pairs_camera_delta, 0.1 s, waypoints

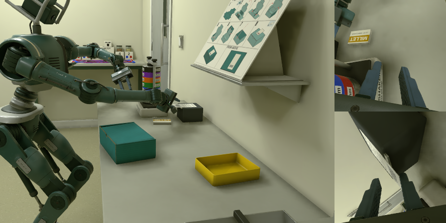R 44 -40 1618, 48 14 87, -46 88 11, 31. L -219 -118 1689, 33 84 -43, -90 41 11, 30. Base. Camera 464, 2 -97 -26

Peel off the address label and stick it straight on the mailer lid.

R: position x=+0 y=+0 z=+1 rotation rx=+0.0 ry=+0.0 rz=+0.5 grip=-6 | L: position x=-1 y=+0 z=+0 rotation rx=+0.0 ry=+0.3 rz=-0.5 | base forward=+0 left=+0 turn_left=+0.0
